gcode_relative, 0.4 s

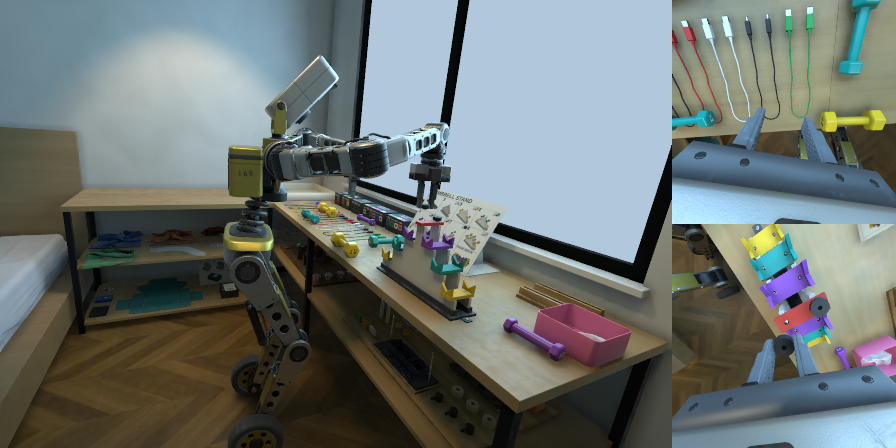R 457 -337 291, 0 0 -100, 99 -11 0, 26. L 420 270 211, 0 0 -100, -14 -99 0, 52. Base. Camera -77 -1226 471, 27 93 -25, 96 -26 8

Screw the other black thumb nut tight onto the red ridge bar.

T1 G91 G1 X3.5 Y5.5 Z-1.0 A0.0 B0.0 C0.7 S0.1
